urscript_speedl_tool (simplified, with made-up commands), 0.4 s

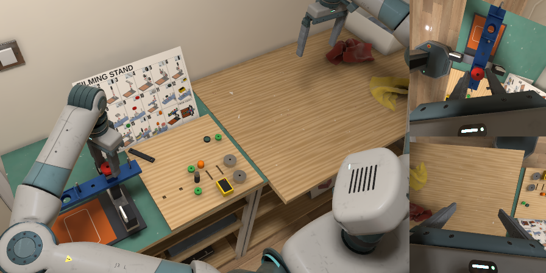R 400 775 1062, 0 100 0, -90 0 -44, 128. L -256 862 608, 0 100 0, -85 0 53, 48. Camera 1123, 1 76 64, 100 -2 0

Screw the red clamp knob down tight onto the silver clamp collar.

right: speedl(in_tool([0.000, 0.000, 0.000, 0.00, 0.00, 0.00]), a=5)
right: rq_move(0)
left: speedl(in_tool([0.000, 0.000, 0.001, 0.01, -0.01, -2.08]), a=5)
left: rq_move(159)
